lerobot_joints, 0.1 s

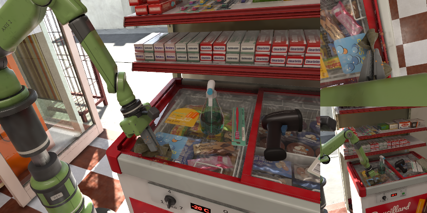R joints -3 56 103 75 -8 119, 499 1 34, 38 -9 -92, -14 -99 4, 5. Camera 707 -466 488, -30 80 -51, 95 28 -13
{"j1.pos": -3.3, "j2.pos": 56.4, "j3.pos": 103.3, "j4.pos": 74.9, "j5.pos": -8.1, "j6.pos": 118.8, "grip.pos": 5}

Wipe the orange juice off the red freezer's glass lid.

{"j1.pos": -2.8, "j2.pos": 59.1, "j3.pos": 103.7, "j4.pos": 62.4, "j5.pos": -10.7, "j6.pos": 136.1, "grip.pos": 6}
